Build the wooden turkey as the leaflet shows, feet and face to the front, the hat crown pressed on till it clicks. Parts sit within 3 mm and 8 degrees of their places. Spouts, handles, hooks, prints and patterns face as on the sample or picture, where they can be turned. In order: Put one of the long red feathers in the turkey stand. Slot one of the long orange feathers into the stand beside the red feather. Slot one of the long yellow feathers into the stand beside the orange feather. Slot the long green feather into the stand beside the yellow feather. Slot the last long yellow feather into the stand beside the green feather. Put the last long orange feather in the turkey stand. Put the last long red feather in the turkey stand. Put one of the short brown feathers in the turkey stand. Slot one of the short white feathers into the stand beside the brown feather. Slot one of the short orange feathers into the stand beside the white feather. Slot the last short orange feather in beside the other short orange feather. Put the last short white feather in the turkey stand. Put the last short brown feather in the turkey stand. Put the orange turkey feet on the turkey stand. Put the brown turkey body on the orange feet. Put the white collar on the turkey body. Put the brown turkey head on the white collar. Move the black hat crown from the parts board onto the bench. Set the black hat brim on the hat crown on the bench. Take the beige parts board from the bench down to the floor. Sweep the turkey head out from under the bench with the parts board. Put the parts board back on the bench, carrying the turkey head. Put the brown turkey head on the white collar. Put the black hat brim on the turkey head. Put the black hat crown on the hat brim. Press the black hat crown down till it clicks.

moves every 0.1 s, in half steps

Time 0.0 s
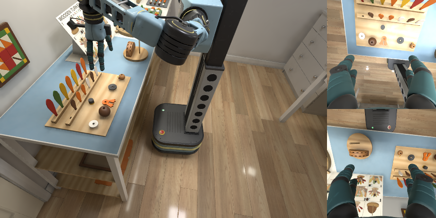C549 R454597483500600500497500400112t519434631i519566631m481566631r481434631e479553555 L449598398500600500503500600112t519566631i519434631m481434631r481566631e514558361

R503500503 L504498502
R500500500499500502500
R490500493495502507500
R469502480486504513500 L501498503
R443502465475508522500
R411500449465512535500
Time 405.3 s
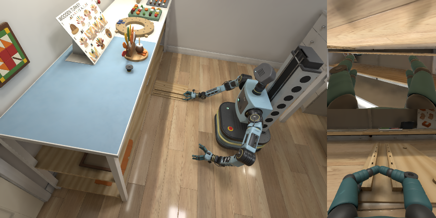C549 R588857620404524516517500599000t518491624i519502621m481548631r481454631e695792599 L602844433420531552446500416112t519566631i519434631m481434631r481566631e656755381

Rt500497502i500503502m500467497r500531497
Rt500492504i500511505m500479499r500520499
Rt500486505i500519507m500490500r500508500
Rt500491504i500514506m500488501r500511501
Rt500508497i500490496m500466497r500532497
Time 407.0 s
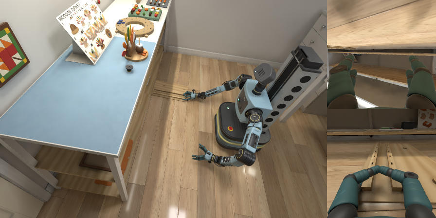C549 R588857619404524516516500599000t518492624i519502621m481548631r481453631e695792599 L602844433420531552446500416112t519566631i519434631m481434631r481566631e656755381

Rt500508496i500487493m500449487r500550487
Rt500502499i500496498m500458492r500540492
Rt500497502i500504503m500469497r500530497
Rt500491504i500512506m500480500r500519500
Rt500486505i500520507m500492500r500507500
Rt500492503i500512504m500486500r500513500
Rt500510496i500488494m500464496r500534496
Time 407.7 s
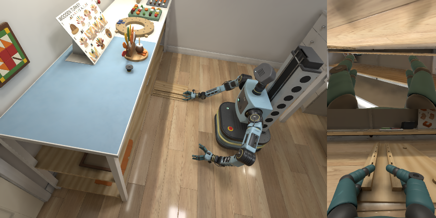C549 R588857619404524516516500599021t518480629i519517628m481548631r481452631e695792599 L602844433420531552446500416112t519566631i519434631m481434631r481566631e656755381

Rt500525488i500468480m500446486r500553486
Rt500522488i500469480m500445484r500554484
Rt500511494i500483489r500554484
Rt500505498i500491496m500454490r500546490
Rt500499500i500499500m500464495r500536495
Rt500493503i500508504m500474499r500525499
Rt500488504i500516506m500486500r500513500
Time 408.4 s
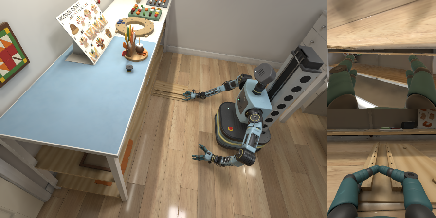C549 R588857619404524516516500599000t518489626i519504623m481548631r481453631e695792599 L602844433420531552446500416112t519566631i519434631m481434631r481566631e656755381

Rt500486504i500520507m500493500r500506500
Rt500485504i500521506m500495500r500504500
Rt500476504i500528505m500500501r500499501
Rt500471501i500532502m500504500r500496500
Rt500477499i500526500m500504500r500496500
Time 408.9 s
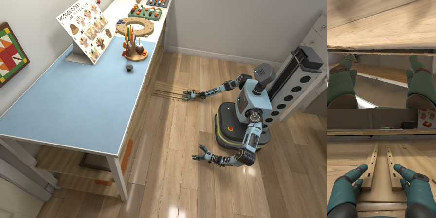C549 R588857619404523516516500599064t518458633i519539632m481550631r481450632e695792599 L602844433420531552446500416112t519566631i519434631m481434631r481566631e656755381

Rm500504500
Rm500502500
hold
Ri500501500
Rt500501500i500499500
Ri500499500
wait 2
R506498500499496502500
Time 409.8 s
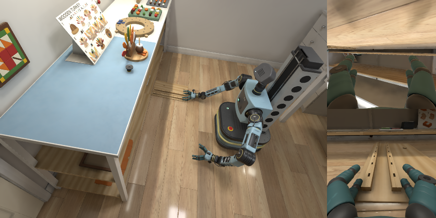C549 R588857619404523515516500599090t518447631i519553631m481553631r481447631e695792599 L602844433420531552446500416112t519566631i519434631m481434631r481566631e656755381

R511498500499492502500
hold
R506500500
hold
hold
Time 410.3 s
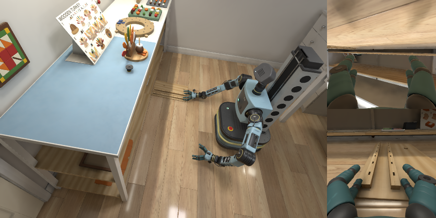C549 R589857619403523512512500599090t518447631i519553631m481553631r481447631e695791600 L602844433420531552446500416112t519566631i519434631m481434631r481566631e656755381

hold
Rt500507500i500494500m500495500r500505500
Rt500513500i500488500m500489500r500511500
Rt500513500i500488500m500489500r500511500
Rt500512500i500488500m500495500r500498500
Rt500512500i500488500m500502500
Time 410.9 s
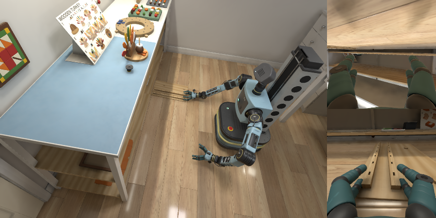C549 R589857619403523512513500599060t518463631i519539631m481548631r481449631e695791600 L602844433420531552446500416112t519566631i519434631m481434631r481566631e656755381

Rt500505500i500488500
Rt500505500i500495500
Rt501500500i500499500m500499500r500501500
Rt500509499i500489498m500485500r500515501
Rt500502500i500497500m500496500r500505500
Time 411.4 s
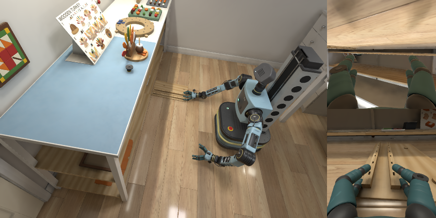C549 R589857619403523512512500599040t519472631i519528631m481547631r481450631e695790600 L602844433420531552446500416112t519566631i519434631m481434631r481566631e656755381

Rt500504500i500493499m500493501r500508501
Rt500514496i500478493m500472498r500529499
Rt500526490i500462482m500452489r500549491
Rt500526488i500463478m500446484r500555486
Rt500512494i500481489m500450486r500551488
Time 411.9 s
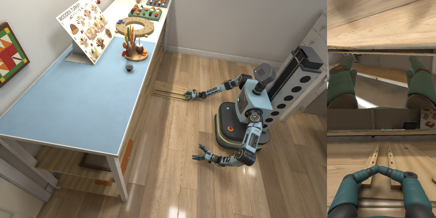C549 R589857619403523512513500599000t519491624i519501621m481546631r481452632e695791600 L602844433420531552446500416112t519566631i519434631m481434631r481566631e656755381

Rt500480507i500529510m500481499r500522499
Rt500479507m500477499r500526498
Ri500527508m500474498r500529497
Rt500493501m500470497r500533496
Ri500505501m500467496r500536495
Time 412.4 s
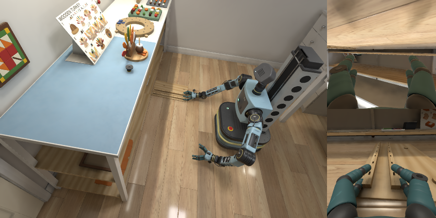C549 R589857619403523512513500599042t519470631i519529631m481547631r481452631e695791600 L602844433420531552446500416112t519566631i519434631m481434631r481566631e656755381

Rm500464495r500539494
Rm500461494r500542492
Rm500458492r500545490
Rm500455490r500548488
Rm500453489r500550487
Rm500450487r500552486
Rm500448485r500554485
Rm500446484r500556484
Rm500445484
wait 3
R500498500500496500500
R498498499500494500500
R497498497
R496498494500492500500
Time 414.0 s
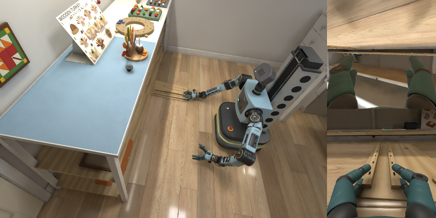C549 R589857619403523511511500599044t519470631i519530631m481547631r481453631e694790601 L602844433420531552446500416112t519566631i519434631m481434631r481566631e656755381

R494498493500492500500
R494498493500490500500
R494498493500490500500
R494498493500488500500m500444484
hold
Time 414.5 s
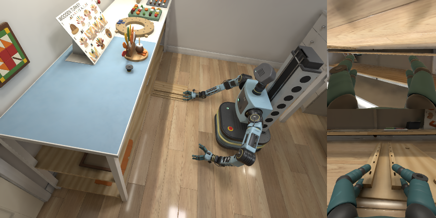C549 R588857618403523508509500600044t519470631i519530631m481548631r481454632e693790601 L602844433420531552446500416112t519566631i519434631m481434631r481566631e656755381

hold
hold
hold
hold
hold
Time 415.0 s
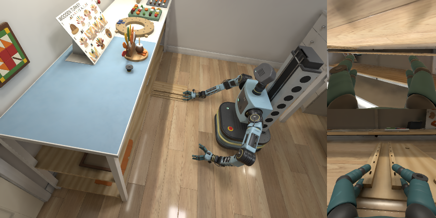C549 R588857618403523507507500600044t519470631i519530631m481548631r481454632e692789601 L602844433420531552446500416112t519566631i519434631m481434631r481566631e656755381

hold
hold
hold
hold
hold
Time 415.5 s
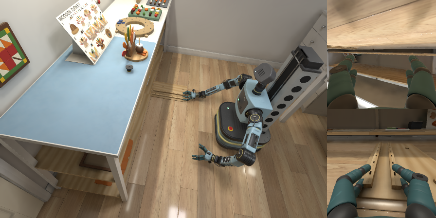C549 R588857618403523506506500600044t519470631i519530631m481548631r481454632e692789602 L602844433420531552446500416112t519566631i519434631m481434631r481566631e656755381

hold
hold
hold
hold
hold
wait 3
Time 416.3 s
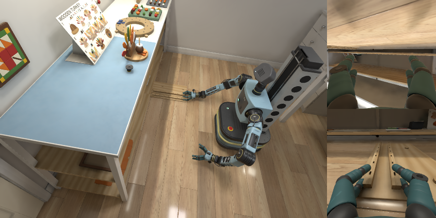C549 R588857618403523505505500600044t519470631i519530631m481548631r481454632e692789602 L602844433420531552446500416112t519566631i519434631m481434631r481566631e656755381

hold
B505500500
B515500500
B527500500
B539500501
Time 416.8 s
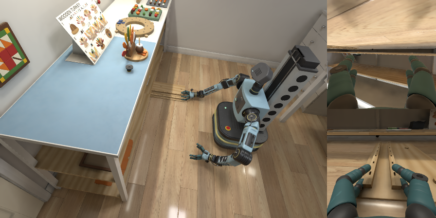C549 R583857618403523505505500600044t519470631i519530631m481548631r481454632e687789603 L597844434420531552446500416112t519566631i519434631m481434631r481566631e650755381

B549500501
B557500501
B563500501
B566500501
B568500501
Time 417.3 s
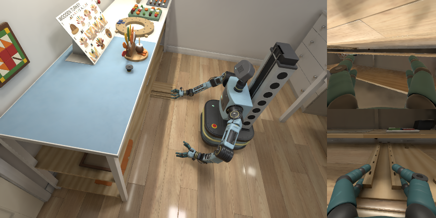C549 R553857622403524505505500600044t519470631i519530631m481548631r481454632e657789607 L567844437420531551446500416112t519566631i519434631m481434631r481566631e621755385

B566500501
B563500501
B557500501
B549500500
B539500500
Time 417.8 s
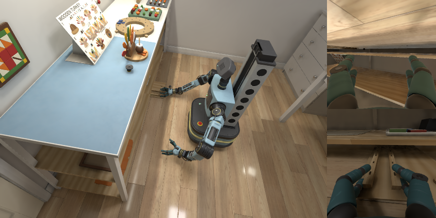C549 R521857626403524505505500600044t519470631i519530631m481548631r481454632e625789611 L536844441420531551446500416112t519566631i519434631m481434631r481566631e590755389

B528500500
B516500501
hold
hold
hold
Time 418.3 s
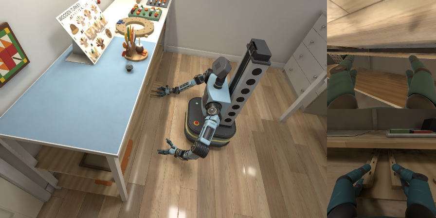C549 R513857627403523505505500600044t519470631i519530631m481548631r481454632e617789612 L528844442420531551446500416112t519566631i519434631m481434631r481566631e583755390

hold
hold
R500500500500500500500
hold
hold
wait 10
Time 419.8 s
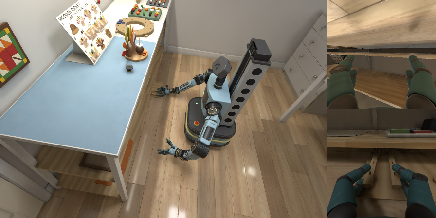C549 R513857627403523505505500600044t519470631i519530631m481548631r481454632e617789611 L528844442420531551446500416112t519566631i519434631m481434631r481566631e583755390

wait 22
Rt500483500i500517500m500457492r500542492
Rt500477500i500523500m500462496r500536496
Rm500463496r500535496
Rm500464497r500534496
Rm500465497r500533497
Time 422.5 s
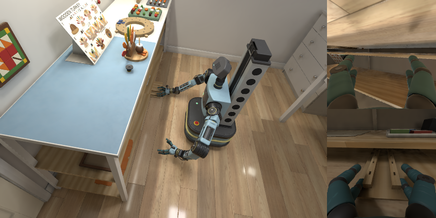C549 R513857627403523505505500600087t519448631i519551631m481548632r481453632e617789611 L528844442420531551446500416112t519566631i519434631m481434631r481566631e583755390

Rr500532498
Rm500466498r500531498
Rm500467498r500530498
Rm500469498r500530498
Rm500470498r500529498
Rm500471498r500528498
Rr500527498
Rm500473499r500526499
R503500499500504500500r500525499
R504500500500514500500m500474499r500524499
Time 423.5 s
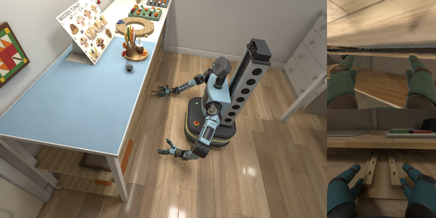C549 R513857627403523506506500600089t519447631i519553631m481548632r481452632e617789611 L528844442420531551446500416112t519566631i519434631m481434631r481566631e583755390

R505500498500518500500m500475499r500523499
R504500500m500476499r500522499
Rm500478499r500521499
Rm500479498r500521499
Rm500481499r500520500
Rm500482499r500520500
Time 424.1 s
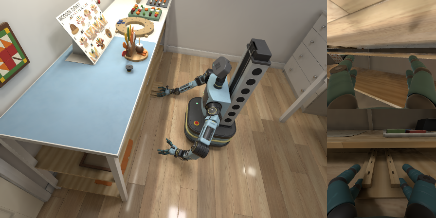C549 R513857627404523512512500599089t519447631i519553631m481546632r481451632e620791609 L528844442420531551446500416112t519566631i519434631m481434631r481566631e583755390

Rm500483499r500519500
Rm500485499
Rm500486499r500518500
Rt500502500i500498500m500489499r500515500
Rt500511500i500488500m500500499r500503500
Rt500511500m500502499r500499500
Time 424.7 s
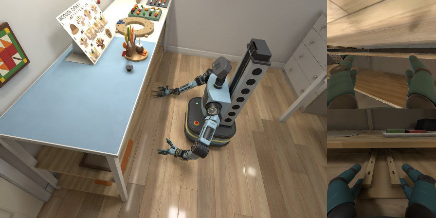C549 R513857627404523512512500599083t519451631i519550631m481548632r481451631e620791609 L528844442420531551446500416112t519566631i519434631m481434631r481566631e583755390

Rt500511500i500489500m500502500r500499500
R500500500t500511500i500489500m500502500r500499500
Rt500512500i500489500m500501500
Rt500504499i500493499m500491500r500509500
Rt500514497i500477495m500469498r500530498
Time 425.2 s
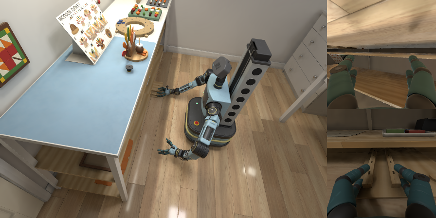C549 R513858627404524513513500599050t519468631i519534631m481550631r481450631e620791609 L528844442420531551446500416112t519566631i519434631m481434631r481566631e583755390

Rt500525492i500461485m500451489r500548489
Rt500529489i500457479m500443482r500557482
Rt500518492i500473485m500444482r500556483
Rt500478506i500530510m500492500r500507500
Rt500480507i500530511m500479499r500521499
